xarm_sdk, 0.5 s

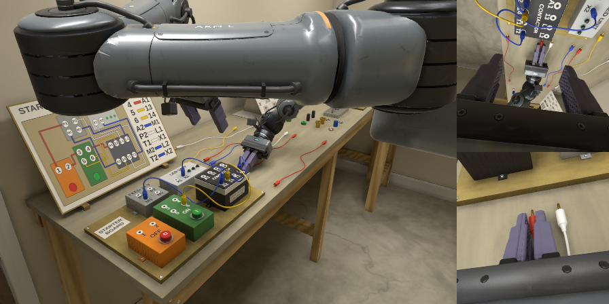R 507 -148 838, 0 87 -50, 100 0 0, 11. L 460 77 1079, 0 -50 -87, 100 0 0, 75. Base. Camera -19 642 1353, 54 -72 -43, -80 -60 0
right.set_servo_cartesian([506.6, -147.9, 838.1, 179.8, -59.9, 90.4])
right.set_gripper_position(96)
left.set_servo_cartesian([460.3, 76.6, 1079.2, 179.8, 29.8, 90.1])
left.set_gripper_position(682)
base.move(0.0, 0.0, 0.0)

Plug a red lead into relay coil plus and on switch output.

right.set_servo_cartesian([507.3, -146.4, 861.0, 182.2, -57.6, 87.8])
right.set_gripper_position(3)
left.set_servo_cartesian([460.4, 76.7, 1079.3, 179.8, 29.7, 90.1])
base.move(0.1, 0.1, 0.0)
